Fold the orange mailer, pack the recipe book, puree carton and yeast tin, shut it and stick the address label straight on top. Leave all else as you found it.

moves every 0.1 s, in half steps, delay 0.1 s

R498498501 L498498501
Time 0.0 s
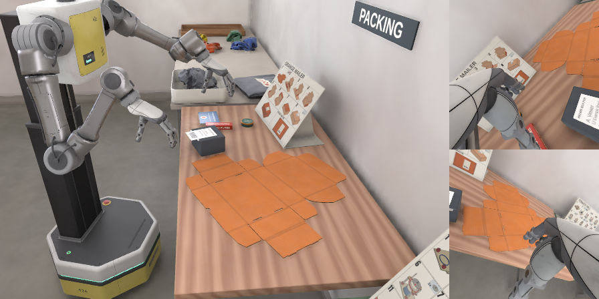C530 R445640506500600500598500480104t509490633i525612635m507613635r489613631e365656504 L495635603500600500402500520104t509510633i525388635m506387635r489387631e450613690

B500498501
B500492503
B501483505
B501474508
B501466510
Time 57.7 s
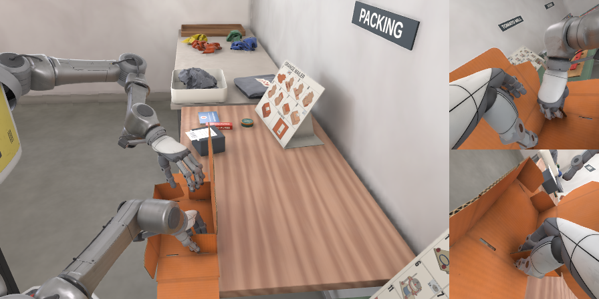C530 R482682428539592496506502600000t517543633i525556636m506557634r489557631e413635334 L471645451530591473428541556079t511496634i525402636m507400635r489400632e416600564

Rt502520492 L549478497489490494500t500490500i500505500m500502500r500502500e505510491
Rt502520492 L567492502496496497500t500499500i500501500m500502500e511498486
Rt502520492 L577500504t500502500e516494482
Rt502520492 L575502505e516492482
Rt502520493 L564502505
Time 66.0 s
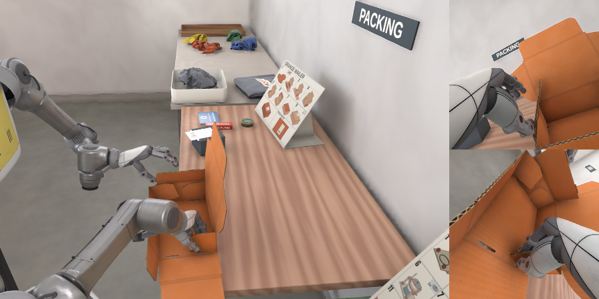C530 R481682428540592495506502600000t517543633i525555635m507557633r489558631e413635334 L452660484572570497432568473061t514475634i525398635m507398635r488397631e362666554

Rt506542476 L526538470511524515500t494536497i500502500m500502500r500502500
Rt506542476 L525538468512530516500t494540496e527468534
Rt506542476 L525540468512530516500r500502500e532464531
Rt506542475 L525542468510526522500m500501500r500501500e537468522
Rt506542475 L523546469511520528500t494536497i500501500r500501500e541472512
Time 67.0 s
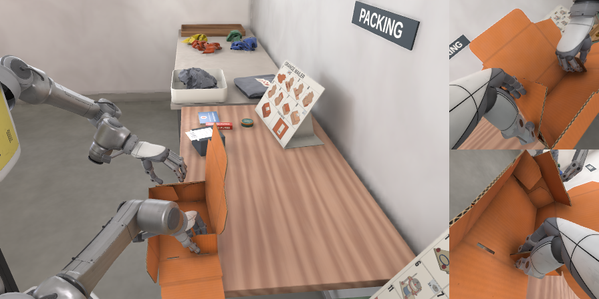C530 R482683427539592495506503600000t517543634i525555635m507556633r489557630e413635334 L457662479537593496410537522063t514481630i524402635m506401635r489400631e385646566

Rt506542476 L515546499497526512500t495528500i502496500m500499500r500499500e489468534
Rt506542476 L515544508496526511500t495531500i502494500m500496500r500496500
Rt506542476 L516542515497526508500t496527500i502498500m500499500r500499500
Rt506542476 L519542517496526506500t495529500i502497500m500497500r500497500
Rt506542476 L525542521497528504500t496527499i501502500m500501500r500501500
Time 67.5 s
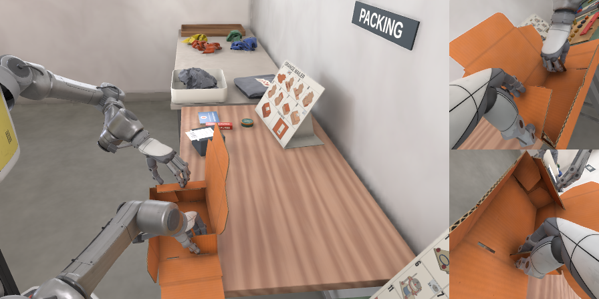C530 R482683427539592495506502600000t517543633i525555635m507556633r489557630e413635334 L457663477524596489414526543072t513484630i525395635m507397635r488397631e389632574

Rt506542475 L530542526496530500500i501503500
Rt506542475 L528540518492532497500t498509502i499504500m500503500r500503500
Rt506543475 L523532507489530496500t500495504i499501500m501500500r500504500
Rt506543475 L522520501489530496500t502472505i499508501m500504500r500505500
Rt506543475 L527514501492534497500t504452502i499517501m500509500
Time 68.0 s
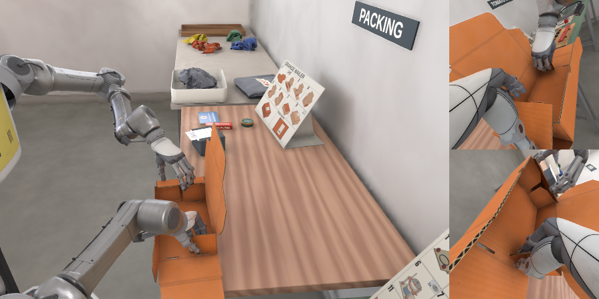C530 R482683427539592495506503600000t517542634i525554635m507555633r489556630e413635333 L461666481517597482427525564100t508514631i525398635m507399635r488400631e389619581

Rt506543475 L529514500494538496500t505444498i499521500m499511499
Rt506543475 L531516496494540496500t504446497i499516500r500501500
Rt506543475 L531518494494538496500t505446493i499513498m500509499r500504500
Rt506543475 L530520493492530497500t502490501i501488500m500498501
Rt506543475 L523520492492516497500t501492500i501485499
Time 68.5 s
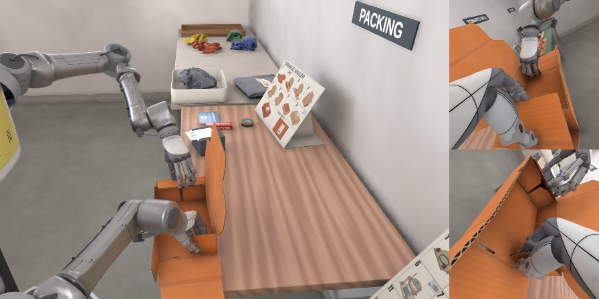C530 R482683427539592495506503600000t517542634i525554635m507555633r489556630e413635334 L464665482509597479450523584063t511496634i524421636m506413634r488404631e399595581

Rt506543475 Lt501494500i501485500
Rt506543475 Lt502488500i500496499
R504502500500500500500t506543475 L504502500500500500500t503484500
Rt506543475 Lt503482500i500501500
R504506498t506543476 Lt503484500
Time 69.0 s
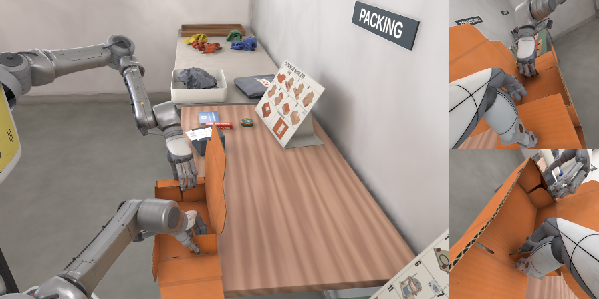C530 R482682427539592495506503600000t517543633i525555635m507556633r489557630e413634333 L466666482506598480453521586071t511494633i525407635m506407635r489406631e404587578

Rt506542476 Lt502487500
Rt506542476 Lt502487500
Rt506542476
Rt506542476i494475486
Rt506542476
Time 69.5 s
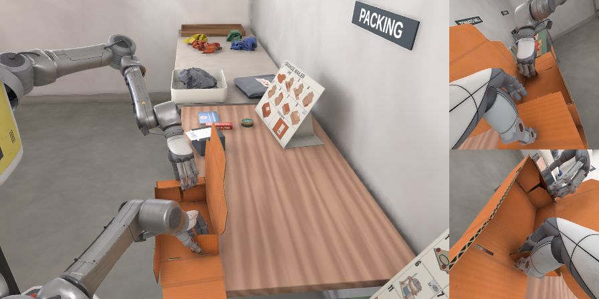C530 R483682427539592495506503600000t517543633i525555635m507556634r489557630e413634333 L466665482507598479454521586066t512490634i525407635m506407635r489406631e404586578

R495520498499500503500t506542476 L500512496495506498500
R491542495498500505500t506542476 L501522488489514496500t501491500
R489554492t506542476 L507528486488520497500i500501500r500501500e572404427
R489556492t506542476i495476487 L514528493492520497500e589374389
Rt506542476 L519522498496520497500e573406393
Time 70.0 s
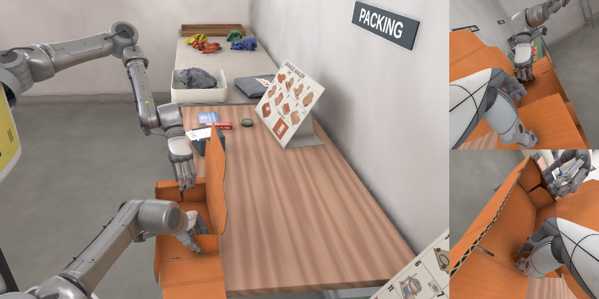C530 R482683428540591495506503600000t517543634i524555635m506555633r489556630e413635334 L466666481505597475463525589073t511497633i525407635m506407635r489406631e410574572

Rt506542476 L523516498496520497500t503481500e547458425
R489554492497500508500t506542476 L519516498498524496500t501491501i500502500m500502500r500502500e532490450
Rt506542476 L521514497499528494500e528506460
Rt506542476 L522514496502528490500t501486500i500507500m500504499r500504500e519516475
Rt506542476 L525512497506522484500t502468498i499515499m500507499e509522496
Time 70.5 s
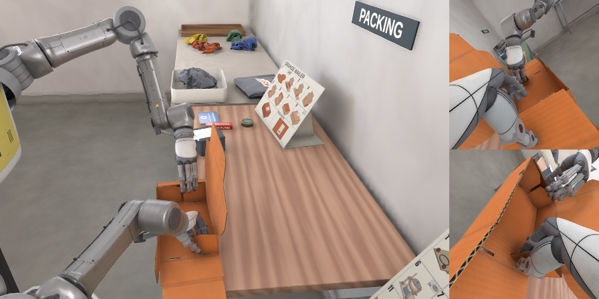C530 R482683427540592495506503600000t517543633i524555635m506555633r489556630e413635334 L470668482504598478483522596071t511497634i525410635m506410635r489409631e423558550

Rt506542476 L523516498509516482500t503462496i499517499m500508499r500505500e498526514
Rt506542476 L521522497513512481500t505449489i499522496m500513498e498534519
Rt506542476 L519530493514508482500t504458491i499514497m500511499r500505500e498538519
Rt506542476 L516540488513504485500t504458488i499511496m500511498r500504500
Rt506543476 L515552484510502489500t500500501i501486503m500497502r500505500
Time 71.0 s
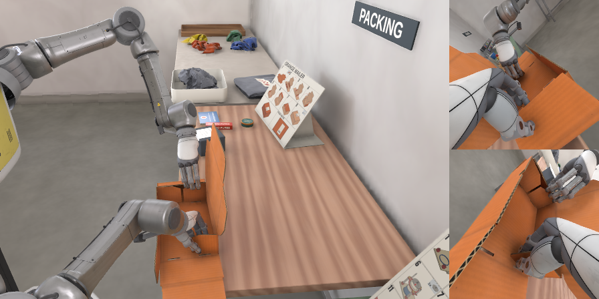C530 R482683427540591495506503600000t517543634i524555635m506555633r489555630e413635334 L473668484516598492492509599030t514476632i523435632m506424633r489415631e422559552

R490554494t506543476 L512562483507502492500t499504503i502483504r500504500
Rt506542476 L514572487503502496500t500500502i502490503m500497502
Rt506542476 L517558494t501487499i500503500m500502500r500504500
Rt506542476 L508540498499500498500t502484498i499508499m500504499r500505500
Rt506542476 L504536498511498499500t502484498i499506499
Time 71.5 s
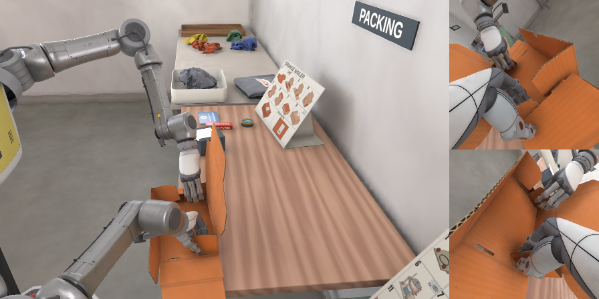C530 R482683427540592495506503600000t517543633i524555635m506555633r489555630e413635333 L476679483520598500492501600044t513484634i525425635m506423635r489421631e425567552

Rt506542476 L505540496512498501500t501484498i500504499r500506500
Rt506542476 L505538496505500502500t501484498m500501500r500505500
Rt506542476 Lt502482498i500502500m500501500
Rt506542476 Lt502481498i500502500m500501500
Rt506542476 Lt502480498i500502500m500501500
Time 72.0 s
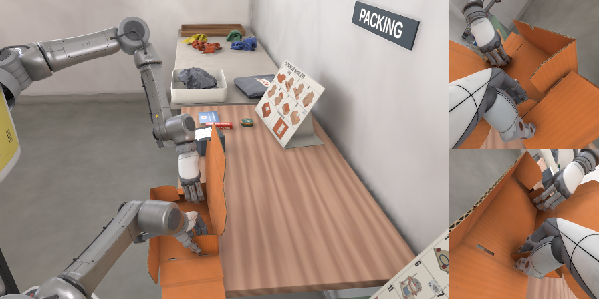C530 R482683427540592495506503600000t517543634i524555635m506555633r489555630e413635334 L476680483521597511491491599038t513482633i524431634m506426634r489428631e427565547

Rt506542476 Lt502479497i500502499m500502500
Rt506542476 Lt502478497i500503500
Rt506542476 Lt502476496i499503499m500502499r500501500
Rt506542476 Lt502475496i499503499m500502499
Rt506542476 Lt502474495i500503499m500503499r500502500
Rt506542476 Lt503473495i500503499r500501500
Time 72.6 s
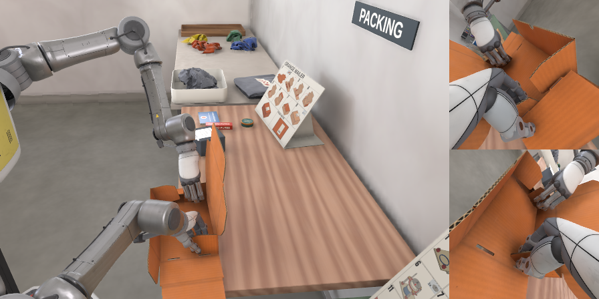C530 R482683427540592495506503600000t517543634i524555635m506555633r489555630e413635334 L476680483521597511491491599033t513481633i524435633m506428633r489429631e427565547

Rt506542476 Lt503472494
Rt506542476 Lt503471494i500503499m500502500r500501500
Rt506542476 Lt503470493i500503499
Rt506542476 Lt503469493i500503500m500502500
Rt506542476 Lt503467492i499503500m500502500r500501500
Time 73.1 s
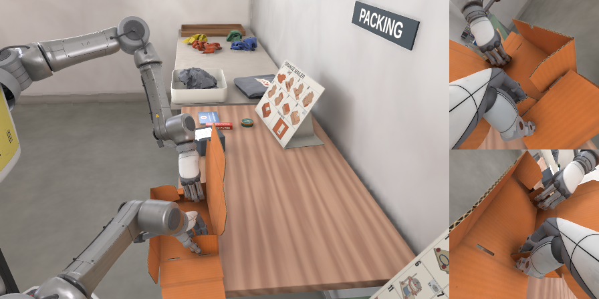C530 R482683427540592495506503600000t517543634i524555635m506555633r489555630e413635334 L476680484521597511491491599027t514479633i524440632m506432633r489431631e427565547

Rt506542476 Lt504466491i499503499m500503499r500502500
Rt506542476 Lt504464490i499504498m500504499r500503500
Rt506542476 Lt504463489i500505498
Rt506542476 Lt504462489i500506498m500503500r500502500
Rt506542476 Lt504461488i500507498m500502500
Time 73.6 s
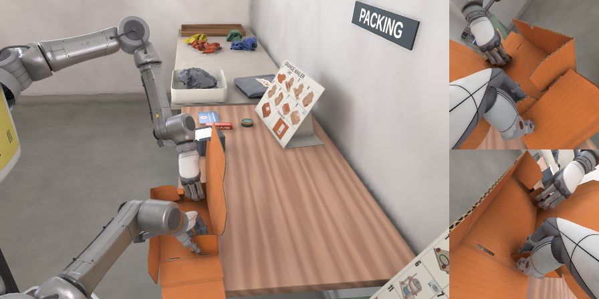C530 R482683427540592495506503600000t517543634i524555635m506555633r489555630e413635334 L476680484521597511491491599022t514478633i523442631m506436632r489434631e427565547

Rt506542476 Lt505459487i499508497m500503499r500502500
Rt506542476 Lt505457486i499510497m500504499r500503500
Rt506542476 L503530492t506455485i499511496m500504499r500503500
Rt506542476 L501526493t506454484
Rt506542476 L501522493t506452482i498513494m500503499r500503500
Rt506542476 L501514493t506451481i497514494m500504499
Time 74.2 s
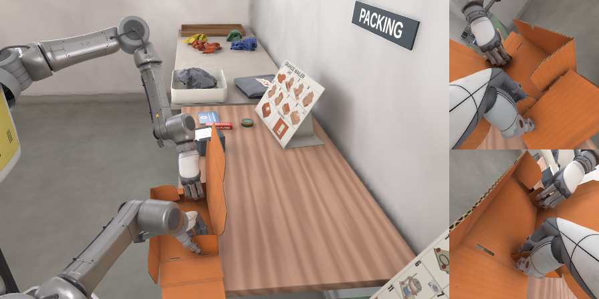C530 R482683427540592495506503600000t517543634i524555635m506555633r489555630e413635334 L476679484521597511490491599018t514476634i525442633m506441631r489438631e427565547

Rt506542476 L499508494t506453482r500503500
Rt506543476 L499500494t505460486i498512495m500502500
Rt506543476 L499492494t504464488i498511496m500501500
Rt506543476 L497484493t502477495i499503499m500498501r500496500
Rt506543475 L497468493t500495500i500495501m500493502r500492500
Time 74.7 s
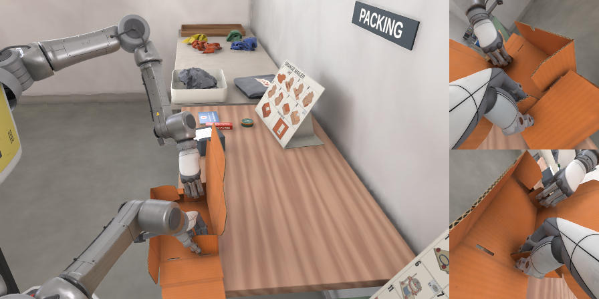C530 R482683427540592495506503600000t517543634i524555635m506555633r489555630e413635333 L476678484521597509491493599010t516467634i525440634m506440633r489441631e426563548

Rt506543475 L497452495t498510502i501489501m500489502r500490500
Rt506543476 L500436496t498509502i501492502m500494502r500495500
Rt506542476 L499434498t498511501i500493500m500495500r500495500
Rt506542476 L500436500t499505501i500498500m500499500r500498500
Rt506542476 L500438500t499504500i500496500m500496500r500495500
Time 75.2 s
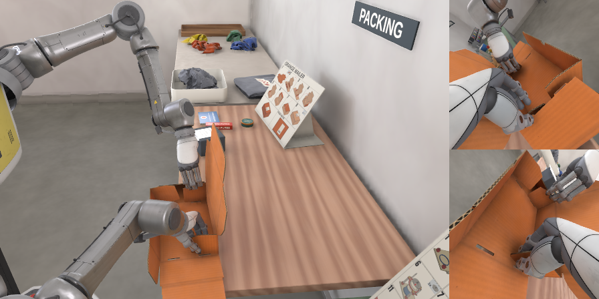C530 R482683427540592495506503600000t517543634i524555635m506555633r489555630e413635333 L475665483521598507491495599020t515468634i525432636m506431635r489431631e423552548

Rt506543476 L500444500t500499499i500498500m500498500r500498500
Rt506543476 L499454498t500502499i500496500m500495500r500496500
Rt506543476 L501472497t499504500i500494500m500494500r500495500
Rt506542476 L502488499i500495500m500495500r500495500
Rt506543475
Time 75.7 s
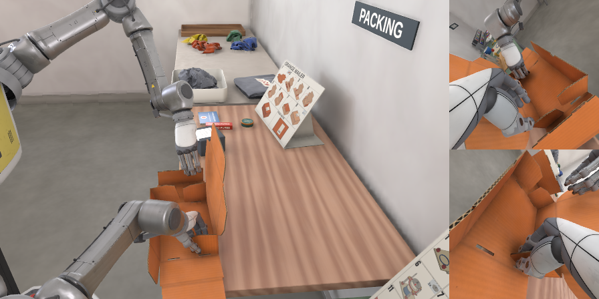C530 R482683427540592495506503600000t517543634i524555635m506555633r489555630e413635334 L474652483521598507491495600031t515473634i525426635m506425635r489425631e419538544

Rt506543475
Rt506543476
Rt506543476
Rt506543476
Rt506543475
Rt506543475 L502504499
Rt506543475
Rt506543476
Rt506543476
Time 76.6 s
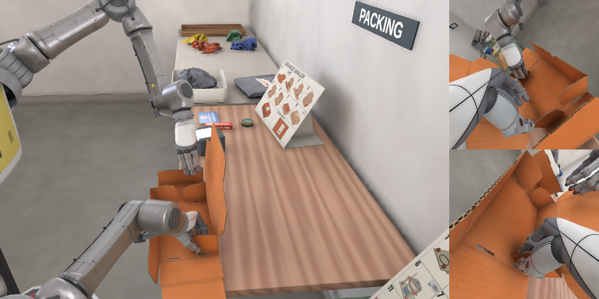C530 R482683427540592495506503600000t517543634i524555635m506555633r489555630e413635333 L474652483520598507491495599036t514475634i525423635m506423635r489422631e419538544

Rt506543475 L500500500500498500500t500501500i500499500
R490550494t506543475 L497502504495494498500
R490548494t506543476 L490502507489488494500
R490546494t506542476 L484502514483480488500t500502500i500499500m500498500r500498500
Rt506542476 L480500518480474485500
Rt506542476 L480498523476472482500t500502500i500498500m500498500r500498500
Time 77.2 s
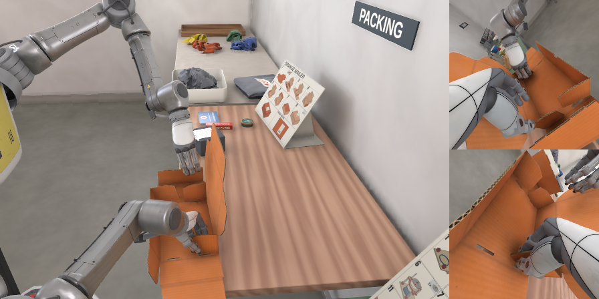C530 R482683427539592495506503600000t517543634i524555635m506555633r489555630e413634333 L473652484524597502483502599037t514476634i525422635m506422635r489422631e414547558

Rt506543476 L479498521476470482500i500499500
Rt506543476 L481498520476470482500t500502500i500498500m500498500r500498500
Rt506543476 L480500518476470482500i500499500m500499500r500499500
Rt506543476 L480502518474472483500t500503500i500498500m500498500r500498500
Rt506543476 L479504516474472483500t500501500i500499500m500499500r500499500
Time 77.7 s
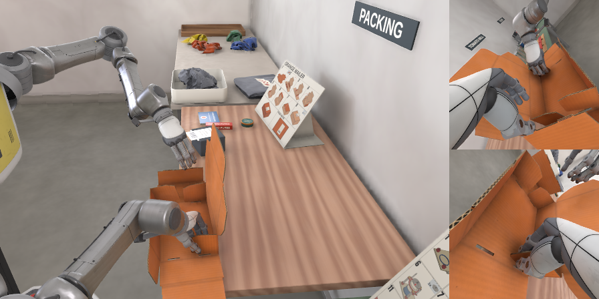C530 R482683427539592495506503600000t517543634i524555635m506555633r489555630e413634333 L468651489538592492460525588043t514478634i525420635m506420635r489419631e394583585

Rt506543475 L481504516475472481500t500502500i500498500m500498500r500498500
Rt506543475 L480506514475470481500i500499500m500499500
Rt506543475 L480506514476470482500t500503500i500498500m500498500r500497500
Rt506543476 L479506512476472482500t500501500i500499500m500499500r500499500
Rt506543476 L479508512476472482500t500503500i500497500m500497500r500498500
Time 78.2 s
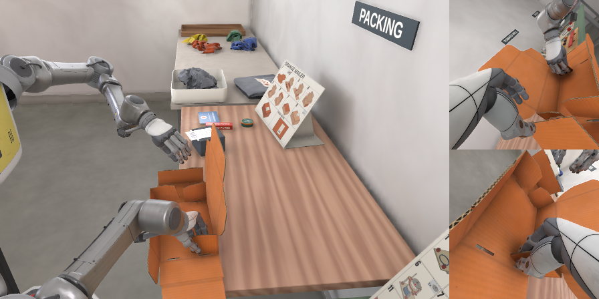C530 R482683427539592495506503600000t517543634i524555635m506555633r489555630e413634333 L463651494555582485446549568047t513481634i525418635m506418635r489417631e373613591

Rt506543475 L479510512476470482500t500501500i500499500m500499500r500499500
Rt506543475 L481510511476470482500t500503500i500497500m500497500r500497500
Rt506543475 L481510511476470482500t500501500i500499500m500499500r500499500
Rt506543476 L481512511476472482500t500503500i500497500m500498500r500497500e417608435
Rt506543476 L481512511476472482500t500501500i500499500r500499500
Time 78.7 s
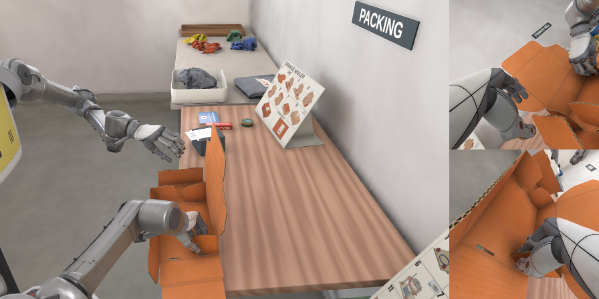C530 R482683427539592495506503600000t517543634i524555635m506555633r489555630e413634333 L458651499570570485440569541053t513484634i525415635m506414635r489414631e352641583

Rt506543475 L483512510476470482500t500503500i500497500m500498500r500497500
Rt506543475 L483514510476470482500t500501500i500499500r500499500
Rt506543475 L482514509476470482500t500503500i500498500m500497500r500498500
Rt506543476 L482514509477472484500t500501500m500498500e422576376
Rt506543476 L482514509477472484500t500502500i500498500m500498500r500498500e431560376
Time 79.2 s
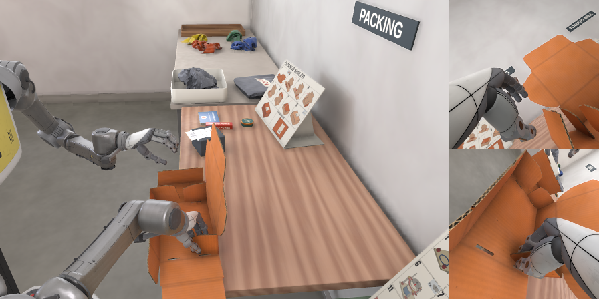C530 R482683427539592495506503600000t517543634i524555635m506555633r489555630e413634334 L454653503583556492445583510058t513486634i525412635m506412635r489412631e330666560

Rt506543476 L485514509477470484500e441548380
Rt506543475 L485514509476470482500t500503500i500497500m500498500r500497500e453534396
Rt506543475 L485514511476472482500t500502500i500498500r500498500
Rt506543476 L485516511477472484500t500503500i500497500m500497500r500498500
Rt506542476 L485518511477472484500m500498500
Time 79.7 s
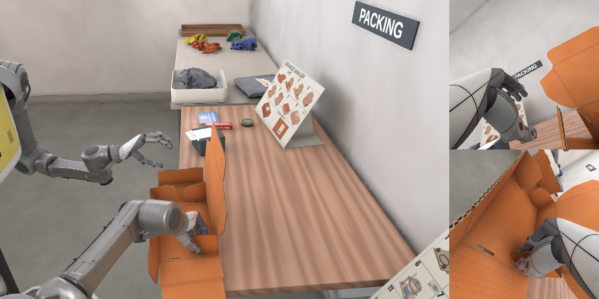C530 R482683427539592495506503600000t517543634i524555635m506555633r489555630e414634334 L449656507590543504459589480064t512489634i525409635m506409635r488408631e316676533

Rt506543475 L485524509477472484500t500502500i500498500m500498500r500498500
Rt506543476 L487532510479472483500t500502500m500498500r500498500
Rt506543476 L492552506480474485500i500499500r500498500
Rt506543476 L497570499484480490500i500499500
Rt506543475 L507582486491488495500
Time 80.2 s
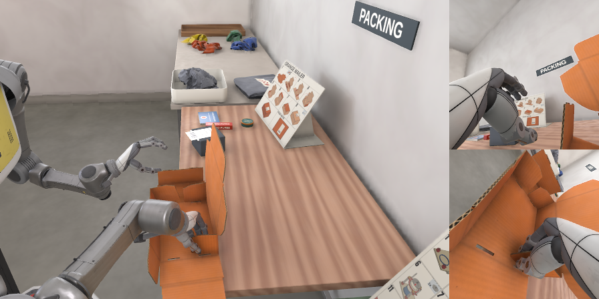C530 R482683427539592495506503600000t517543634i524555635m506555633r489555630e413634334 L445665510593531520482586452069t512492634i525407635m506406635r488406631e315679521

Rt506543475 L516580473
Rt506542476 L522552452501500502500e541510494
Rt506543476 L525520440505504502500m500501500e551508505
Rt506543476 L521498450518508505500t500497500i500502500e538502524
Rt506543476 L512490470529514506500t500500499i500501500e519494540
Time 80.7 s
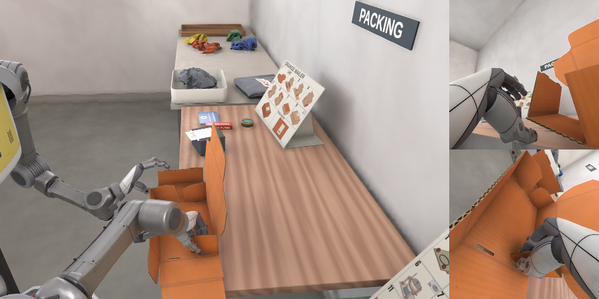C530 R482683427539592495506503600000t517543634i524555635m506555633r489555630e413634334 L449678502593529523485586451070t512492634i525406635m506406635r488406631e323681520

Rt506542476 L505484482535520508500
Rt506542476 L505482487535522508500t500501500i500499500
Rt506543476 L507482486532522512500
Rt506543476 L508480485530524512500m500499500
Rt506543475 L507480486526528514500
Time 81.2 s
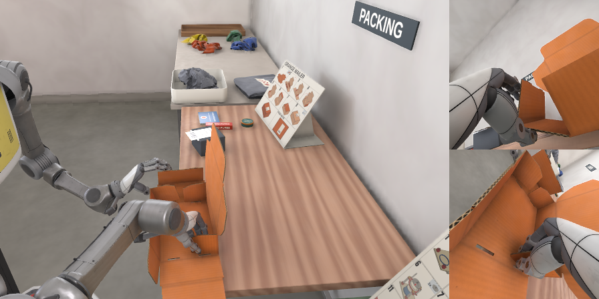C530 R482683427539592495506503600000t517543634i524555635m506555633r489555630e413634334 L451674496594530517473594480070t512493634i525407635m506407635r488405631e326678532

Rt506542476 L507480488523530516500t500499500
Rt506542476 L507482488519530517500
Rt506543476 L509484487516532521500i500499500r500499500
Rt506543476 L511486486515530522500
Rt506543475 L512486488514530524500t500499500i500499500m500499500
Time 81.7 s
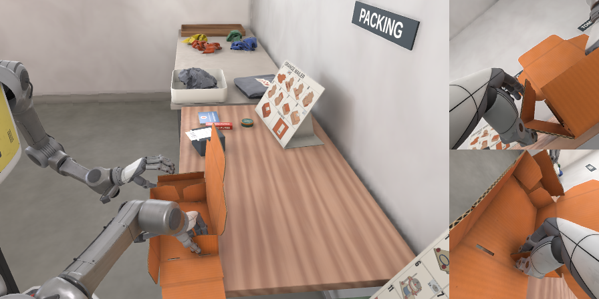C530 R482683427539592495506503600000t517543634i524555635m506555633r489555630e413634334 L453670491591542500458590508071t511493634i525406635m506406635r488405631e327674545

Rt506543475 L511484486510528526500t500499500e515494517
Rt506543476 L512482483508528527500t500499500i500499500r500499500e556468571
Rt506542476 L514486482507528530500e596436614
Rt506542476 L515492484506526532500t500500501m500499500e611412624
Rt506543475 L514494487505524533500e612404607
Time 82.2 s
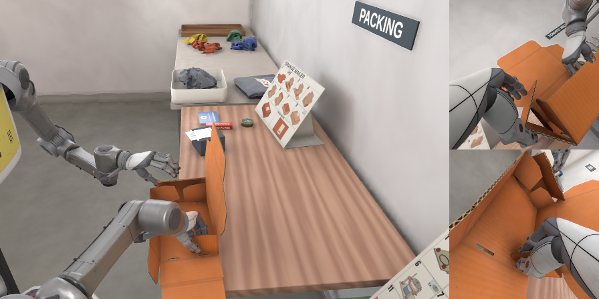C530 R482683427539592495506503600000t517543634i524555635m506555633r489555630e414634334 L455667487576562483443577529073t511494634i525405635m507405635r488404631e337667558

Rt506543475 L515494484503522534500i500499500e610400588
Rt506543475 L516496482504520536500
Rt506543476 L517494479505520535500t500499500i500501500m500501500r500501500
Rt506543476 L517496479506518537500t500493500i499505500m500503500r500504500
Rt506543475 L518496476509518538500t500499499i500498500m500498500r500498500
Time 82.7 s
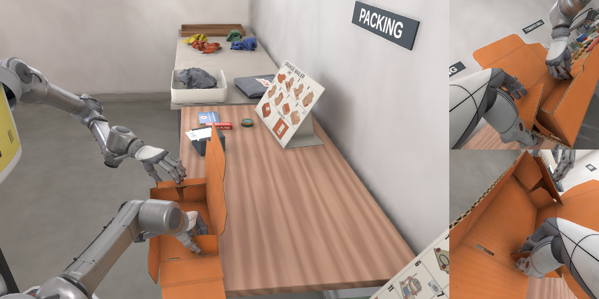C530 R482683427539592495506503600000t517543634i524555635m506555633r489555630e413634334 L457667482551582473431557544076t511497634i525404635m507404635r488404631e365643578

Rt506543475 L517500479513518536500
Rt506543475 L516500482515520533500t500498500m500498500r500497500
Rt506543476 L515502489514524524500t500497500
Rt506543476 L516506492510530517500i500501500m500502500r500501500
Rt506543475 L517510494507536510500t500492500i500504500r500505500
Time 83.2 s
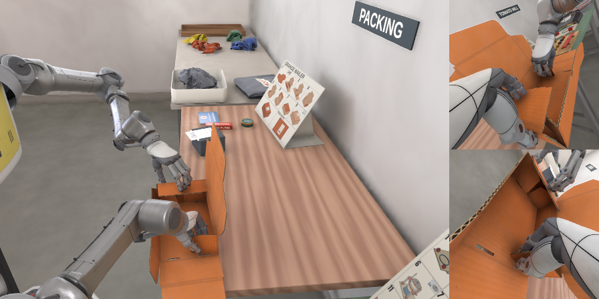C530 R482683427539592495506503600000t517542634i524555635m506555633r489555630e413634334 L460667478522595477427532561076t511496634i525403635m506404634r488403631e389617582

Rt506543475 L518512496505540506500t501479499i500512500m501505501r500504500
Rt506543475 L516514497504542505500t502466496i499519499m501508501r500507500
Rt506543475 L515514495505542506500t502470496m501506501
Rt506543475 L519516493507542506500t501476497i500515499m501506501r500505500
Rt506543476 L523516493509542505500t501481498i501510500r500504500
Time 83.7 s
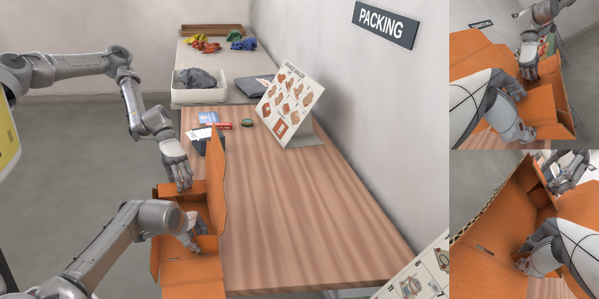C530 R482683427540592495506503600000t517542634i524555635m506555633r489555630e413634334 L463666478511596474450528582061t512487634i523410635m506411633r488410631e401593580

Rt506543475 L522516496508536503500t500487499i501505500m501501501r500501500e586370406
Rt506543475 L521516497508528503500t500496500i501499500m501497502r500497500e566412416
Rt506543475 L512516497508518503500t499503500i501496500m500494502r500495500
Rt506543476 Lt499504500i501495500m499492502r500495500
Rt506543475 Lm499492503
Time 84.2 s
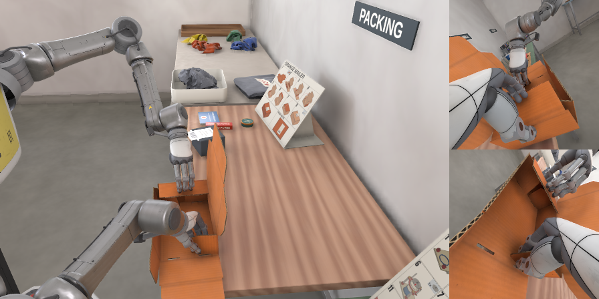C530 R482683427539592495506503600000t517542634i524555635m506555633r489555630e413635334 L466666479504596474472526592058t512487634i525411635m507414633r488410632e416568565

Rt506543475 Li500496501m499491504r500499500
Rt506543475 Li500498501m499492504
Rt506543476 L497516493503492501500i500501500m499491504
Rt506543476 L491516491504482498500m499490504
Rt506543475 L485516492503474496500
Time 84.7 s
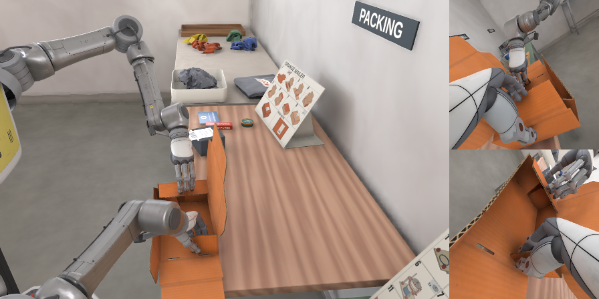C530 R482683427539592495506503600000t517542634i524555635m506555633r489555630e413634333 L466666479505597475472526592066t512491634i525406636m507411634r488407631e415569565

Rt506543475 L481516493502468495500m499490503
Rt506543475 L480516496500462491500e415666560
Rt506543475 L481514498500460491500i500499500m500491502r500499500e422650537
Rt506543476 L485512496501458493500
Rt506543476 L486510493500458496500t500502500i499498500m500495501r500497500
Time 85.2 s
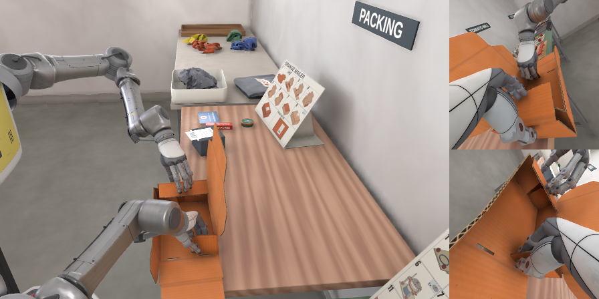C530 R482683427539592495506503600000t517542634i524555635m506555633r489555630e413634333 L462667479519596478448529581070t512491634i525407635m506402636r488407631e397602582

Rt506543475 L488508493501458497500m501500499
Rt506543475 L487508491502458499500t499504500i499497500m501503498r500496500
Rt506543475 L487508491503462501500t499504500m501504498
Rt506543475 L487508491503466501500t499505500i499497501m500501499r500497500
Rt506543476 L489506490503472501500t499505500i499497501m500499500r500497500
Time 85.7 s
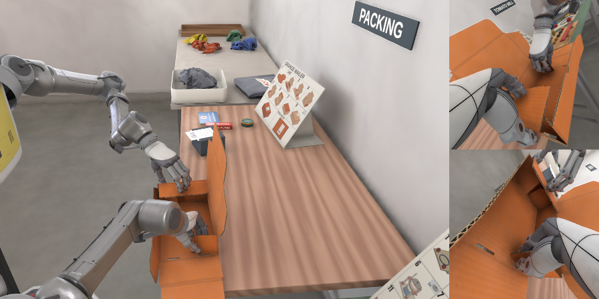C530 R482683427539592495506503600000t517542634i524555635m506555633r489555630e413634333 L459667478527595487423530556078t511495634i525401635m507401635r488402632e389625578

Rt506543476 L489506490501478502500
Rt506543475 L489506492502482504500t499506499i499496500m500496500r500496500
Rt506543475 L488506493502482504500t499506499i499496499m500495500r500496500
Rt506543475 L489506492501482502500t499509499i499494499m500494500r500495500
Rt506543476 L490506494501484502500m500496500
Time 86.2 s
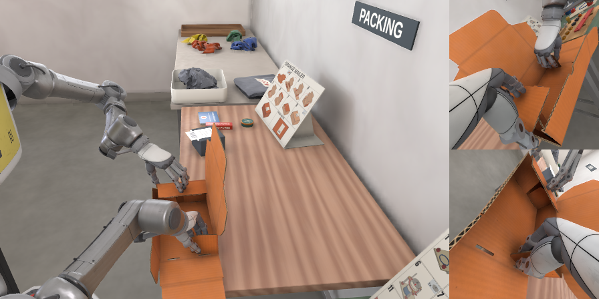C530 R482683427539592495506503600000t517543634i524555635m506555633r489555630e413634333 L456667477528596493415528545089t510501634i525396636m506397635r488398632e389631575

Rt506543476 L492506493501484502500t499507499i499494500m500494500r500495500e507520481
Rt506543475 L492506493501484502500t500500501i500496500r500497500
Rt506543475 L494506492500482500500t500500501i500495499m500495500r500496500
Rt506543475 L495506489500480500500t501496501i501500500m500501500r501500500
Rt506543476 L498506486499472498500t500494501i501503501
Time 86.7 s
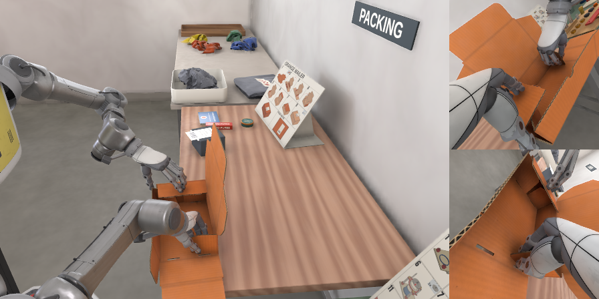C530 R482683427539592495506503600000t517543634i524555635m506555633r489555630e413634334 L454668476529596497410528533103t509508633i524389635m506389635r488392632e390636570

Rt506543476 L500506482498468496500t500483503i500510503m500507501r500504500
Rt506543475 L502506486497476495500t501469502i500518503m500510501
Rt506543475 L505506491t502454497i499527502m500514500r500503500
Rt506543475 L507506497499496498500t502457495i499527502m500512500
Rt506543476 L507504497499498498500t501463492i499526500m500511499r500502500
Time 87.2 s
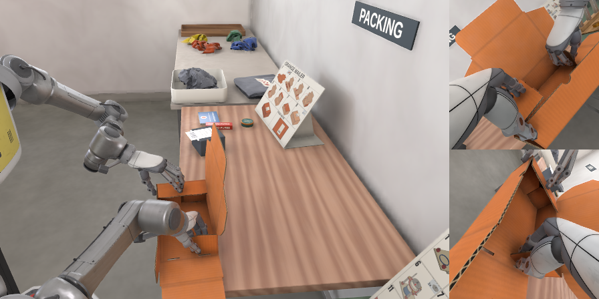C530 R482683427539592495506503600000t517543634i524555635m506555633r489555630e413634334 L454668474533594501407532515075t512488637i524396637m506397636r489395632e391645561

Rt506543476 L512504497498498496500t501463491i499525499m500510499r500503500
Rt506543475 Lt501463491i499524499r500504500
Rt506543475 L513504494497498499500t502461490i499523498m500507500r500505500
Rt506543475 L512504492497498499500t503460489i499524497m500507500r500507500
Rt506543475 Lt502463490i499521497r500507500
